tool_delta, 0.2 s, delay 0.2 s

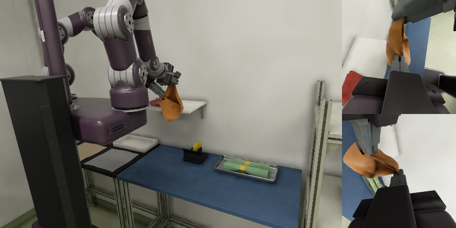R 10 148 1105, 45 47 76, 24 -88 40, 2. L -60 211 1143, 71 69 -10, -41 30 -86, 5. Base. Camera 1480, -2 27 96, 100 6 0

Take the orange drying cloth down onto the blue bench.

R500501499500500500498 L506499498499499500495 B500500500
